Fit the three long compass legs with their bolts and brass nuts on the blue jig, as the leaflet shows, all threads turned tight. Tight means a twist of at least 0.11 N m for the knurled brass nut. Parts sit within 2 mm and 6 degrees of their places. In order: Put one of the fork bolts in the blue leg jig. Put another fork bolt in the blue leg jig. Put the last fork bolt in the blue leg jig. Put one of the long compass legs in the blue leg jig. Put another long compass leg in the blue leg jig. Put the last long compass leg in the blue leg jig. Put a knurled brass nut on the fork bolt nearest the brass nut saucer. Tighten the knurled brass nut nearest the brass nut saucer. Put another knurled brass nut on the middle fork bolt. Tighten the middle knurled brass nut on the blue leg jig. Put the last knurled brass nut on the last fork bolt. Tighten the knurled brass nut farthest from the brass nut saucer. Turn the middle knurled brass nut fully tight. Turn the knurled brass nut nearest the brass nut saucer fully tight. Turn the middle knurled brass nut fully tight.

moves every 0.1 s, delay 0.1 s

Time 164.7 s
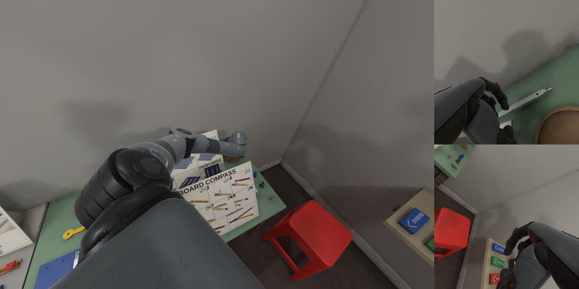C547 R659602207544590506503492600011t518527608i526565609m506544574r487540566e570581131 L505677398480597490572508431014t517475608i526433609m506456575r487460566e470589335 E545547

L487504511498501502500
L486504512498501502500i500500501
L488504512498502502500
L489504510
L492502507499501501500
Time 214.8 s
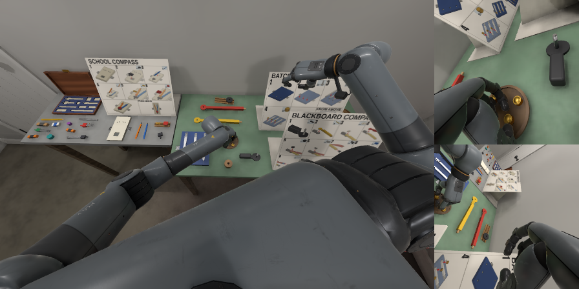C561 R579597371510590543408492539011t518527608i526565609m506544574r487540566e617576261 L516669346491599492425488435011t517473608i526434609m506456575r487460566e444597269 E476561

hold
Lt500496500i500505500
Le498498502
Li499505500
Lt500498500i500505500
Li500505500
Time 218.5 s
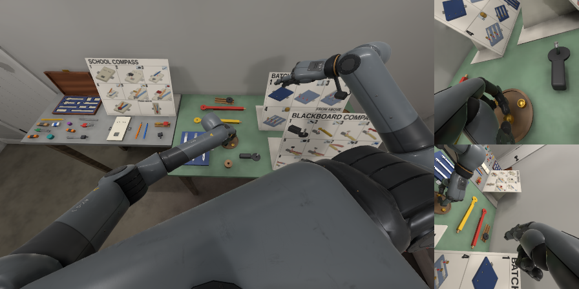C561 R579597371511590543408492539000t539587600i530615619m506540567r487536566e617576261 L515664346491599492425488435003t516468607i525442609m506455564r487458557e441594271 E476561

Rt497491495i499495502r500500494
R496503500499498499500r500501495 L499495500501500500500
R488508499498495498500t499496500 L499485499
R477514498498491496500 L492479495503500498500t502495499i499507497r500499499
R467518498497487495500 L481479487508500495500
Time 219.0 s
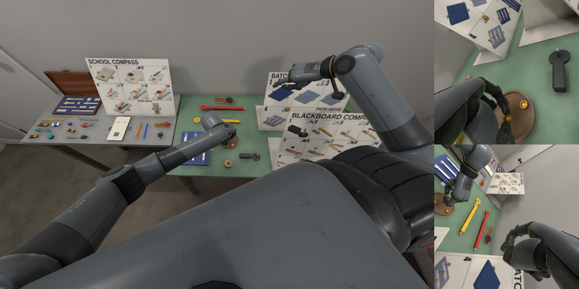C561 R576600371510590542406495535000t536578595i530610620m506540565r487537560e617576262 L515660345491599493425489435003t516468607i525442609m506455564r487458557e439594271 E476561

R459519498496484496500 L469485479510500493500t502496499i499506497
R454519497495483497500 L460492473509499494500t502495498
R453518497496482498500 L456498471504498497500
R453518498498481499500 L456500472498496501500
R454519499499481500500 L462500476493495504500
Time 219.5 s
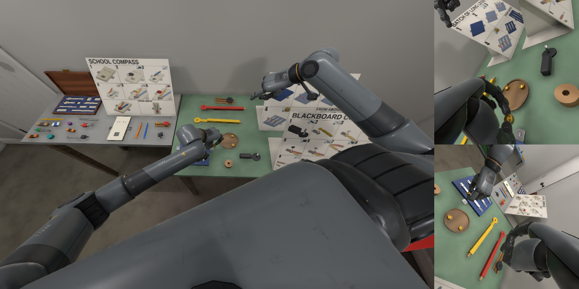C561 R553610370504593538400503504000t535577594i530610620m506540565r487537560e617573275 L497655334500600506426504433003t517468608i525443610m506455564r486457556e417600254 E476561

R454521499499481499500 L469502479489494506500e480491492
R454523500499482498500 L479506484489495505500
R454523502497483498500 L490512492
R454523503495485499500 L497512497
R454523504494487499500 L500506499499500501500
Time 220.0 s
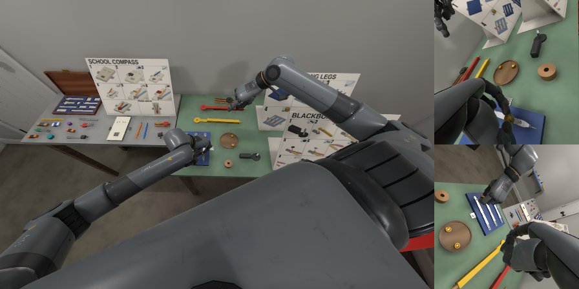C561 R527622370495594533405506471000t535577594i530610620m506540565r487537560e609575293 L485658325493599493432490428003t517468608i525443610m506455564r486457556e408597248 E476561

R454524504493488499500 L500501500
R455525504491488499500
R458529503488489500500
R462533500486491501500
R472535495485495502500
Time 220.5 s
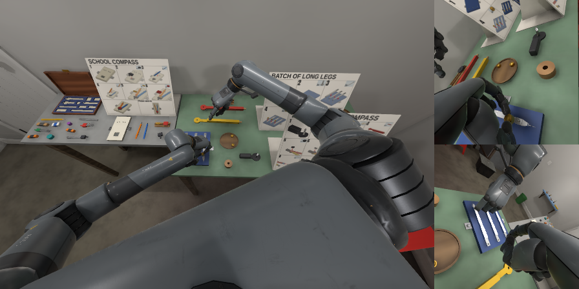C561 R501639370491599511414498449000t535577594i530610620m506540565r487537560e582586314 L485659325492599492432489428003t517468608i525443610m506455564r486457556e408598248 E476561

R487535491485498503500
R498531491488500502500
R502523494493501501500
R502514497497501501500
hold
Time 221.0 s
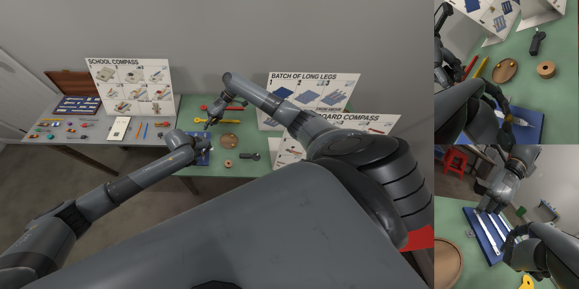C561 R498653366488599493415486449000t535577594i530610620m506540565r487537560e572590315 L484659325492599492432489428003t517468608i525443610m506455564r486457556e408598248 E476561

Li500506496
hold
hold
R499505494 L502502498
R497511488 L503505497500500501500
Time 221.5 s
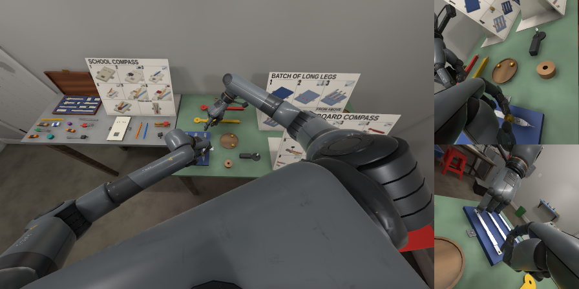C561 R498655366488599493415486449000t535577594i530610620m506540565r487537560e572591314 L485659325492599492432489428003t517469608i525443609m506455564r486457556e408598248 E476561

R496513485 L502507497
R496512485 L501508499
R497513487 L500508500
R497513490 L499506500
R498512494 L500504500
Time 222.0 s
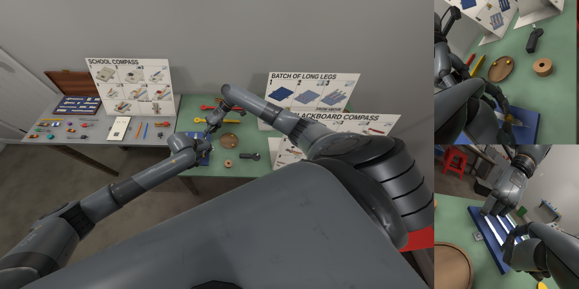C561 R496662359488599493415486449000t535577594i530610620m506540565r487537560e573594311 L485663324491599492432488428003t517469608i525443609m506455564r486457556e410599248 E476561

R500511496 L500502500
L500501499
R500502500 L500502500
L500502500
hold
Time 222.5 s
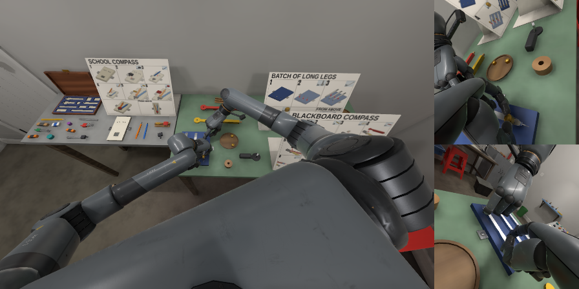C561 R496665358488599493415486449000t535577594i530610620m506540565r487537560e572595310 L485664324491599492432488428003t517469608i525443609m506455564r486457556e410599248 E476561

R500499500
L500501500
hold
hold
Lt500495499
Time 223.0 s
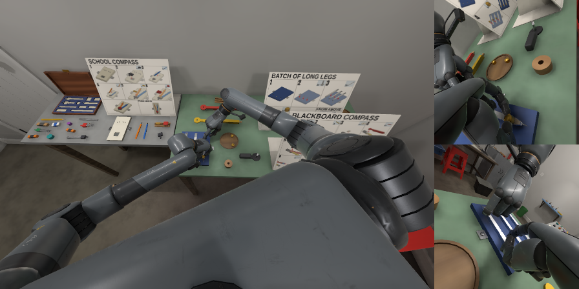C561 R496665358488599493415486449000t535577594i530610620m506540565r487537560e572595310 L485664324491599492432488428003t517469608i525443609m506455564r486457556e410599248 E476561

hold
hold
R500502500
R500504500
R499505500 Lt502497499i500505497
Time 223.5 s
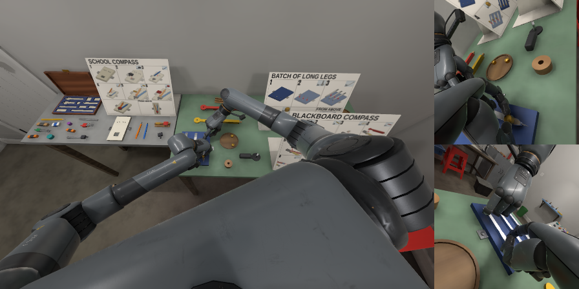C561 R496665358488599493415486449000t535577594i530610620m506540565r487537560e572595310 L485664324491599492432488428003t516469608i525443609m506455564r486457556e410599248 E476561

R500504500 Li500503498m500501501r500501502
R500502499 Lt501498499m500501503r500501503
R500502499 Lm500501503r500501503
R500503500 Lm500500503r500501503
Ri500499501
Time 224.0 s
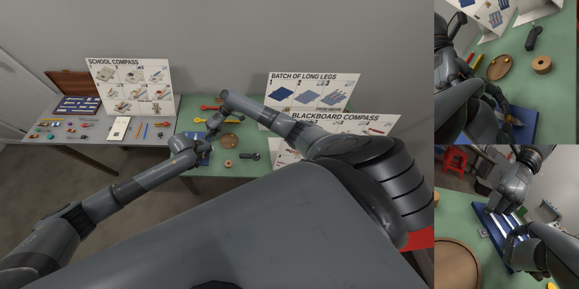C561 R496667358487599493415485449000t535577594i530611620m506540565r487537560e571596310 L485664324491599492432488428003t517469608i525443609m506456567r487458559e410599248 E476561

Ri500498501
hold
hold
Ri500497501 L501500500500505500500
L501500500500511500500
L501500500500517500500
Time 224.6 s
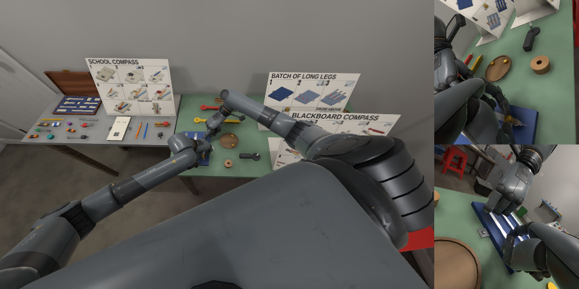C561 R496667358487599492415485449000t535577594i530611620m506540565r487537560e571596310 L486664324491599493428488431003t517469608i525443609m506456568r487459561e410599249 E476561

Ri500497501 L501500500500521500500
L501500500500522499500
L501500500500522499500
Ri500497501 L501500500499522500500
L501500500499522500500
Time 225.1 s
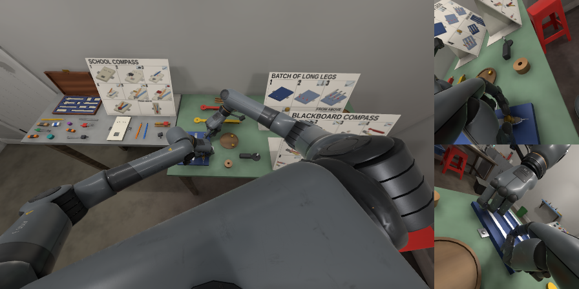C561 R496667358487599492415485449000t535577594i530611620m506540565r487537560e571596310 L486664324489599497406489468003t517469608i525443609m506456568r487459561e408590259 E476561

Ri500497501 L501500500500519500500
L501500500500514500500t501496499
Ri500496501 L501499500500507500500
hold
Lr500500499
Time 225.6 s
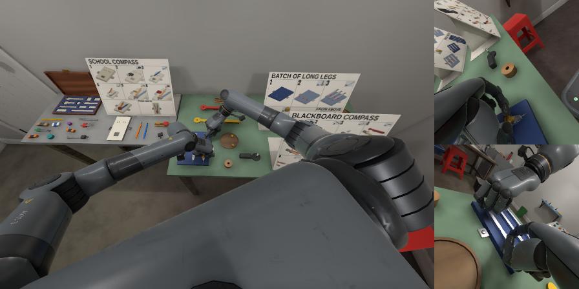C561 R496667358487599492415485449000t535577594i530610620m506540565r487537560e571596310 L486664324489599500401489488003t517469608i525443609m506456568r487459561e409587263 E476561

Ri500495502 Lm500500499
L500500501500501500500
L500500500500506500500
L501500500499511500500i500504498r500499499
L501501499499517500500m500500499
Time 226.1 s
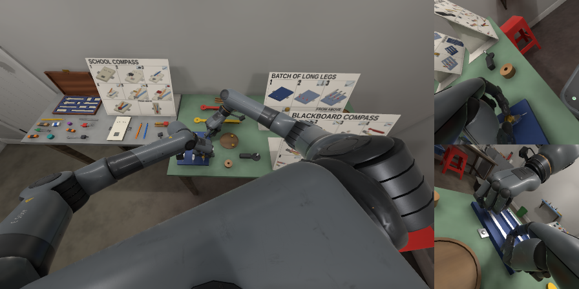C561 R496667358487599492415485449000t535577594i530610620m506540565r487537560e571596310 L487664324489599501401489497003t517469608i525443609m506456567r487459559e410586265 E476561

L501501499500521500500
L501500499500523500500t500495498
Ri500496502 L501500499499524500500m500500499r500500499
L501500499499524500500m500500498
L501500499500523500500r500500498
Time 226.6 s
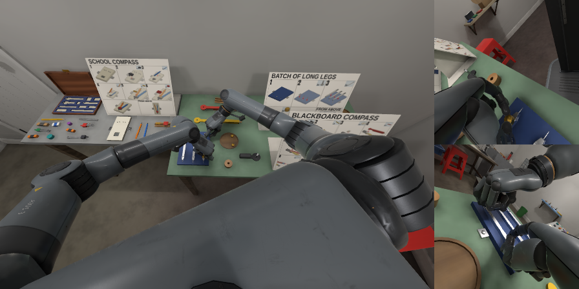C561 R496667358487599492415485449000t535577594i530610621m506540565r487537560e571596310 L487664324490599505408489538003t517469608i525444609m506456565r487458558e416583271 E476561

L501500499500523500500t501495498i500505497m500499499r500499499
L500501498500524500500t501494498m500499499r500499499
L500501498500524500500
L500500498500523500500t501495498e515494512
L500500499499519501500
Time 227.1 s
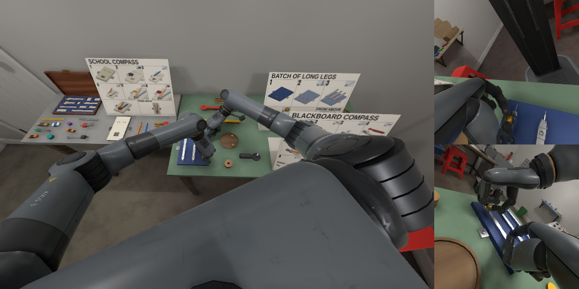C561 R496667358487599492415485449000t535577594i530610621m506540565r487537560e571596310 L487664323493599509430489571003t517469607i525444609m506455564r486457557e422582276 E476561

L500501499500514501500
L500501499500507500500
hold
hold
L500500500500506500500
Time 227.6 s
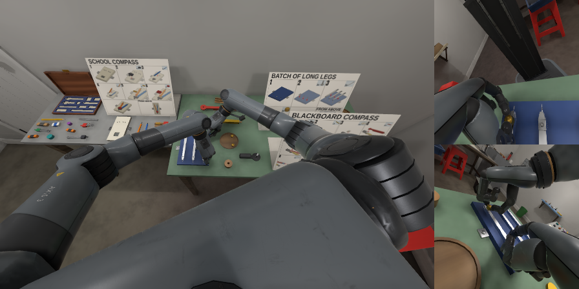C561 R496667358487599492415485449000t535577594i530610621m506540565r487537560e571596310 L487664323494599510444489582003t517469607i525444608m506455564r486457557e426580278 E476561

L500500500500513500500
L500501499500520500500
L500500499500525500500
L499500499500527500500
Ri500496501 L499500499500527500500
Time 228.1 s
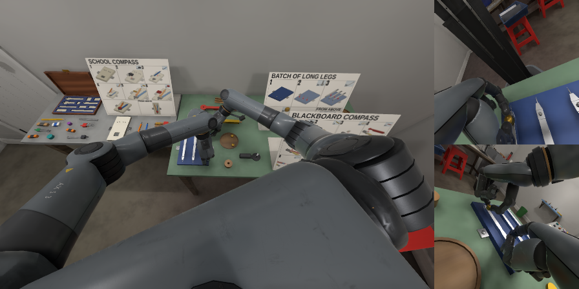C561 R496667358487599492415485449000t535577594i530610621m506540565r487537560e571596310 L487664322498599511473489596003t517469607i525444608m506455564r486457557e431579281 E476561

L499501499500526501500
L499500499500527501500e513493506
L499500499500527500500
L499501500500527500500
L498501500500527500500
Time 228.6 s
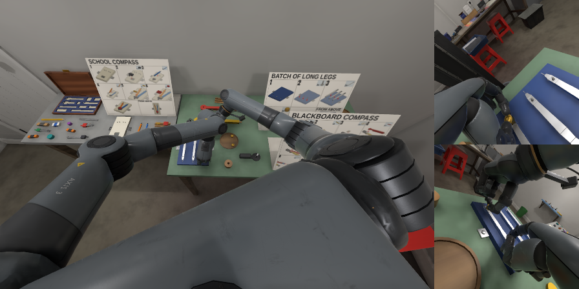C561 R496667358487599492415485449000t535577594i530610620m506540565r487537560e571596310 L486665322504599511523488597003t517469607i525444608m506455564r486457557e437577283 E476561

L499500500500526500500
L499500500500521501500
L499501501500516501500
L500501501500509500500
hold
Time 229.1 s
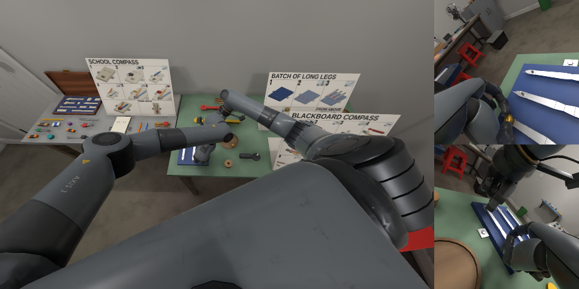C561 R496667358487599492415485449000t535577594i530610621m506540565r487537560e571596310 L486665321507599509558489580003t517469607i525444608m506455564r486457557e440575285 E476561

hold
Lt501496499i500504498
Ri500497501 Lt500499500i500501500
Lt500501500i500499500
Lt500502500
Lt500503500i500498500
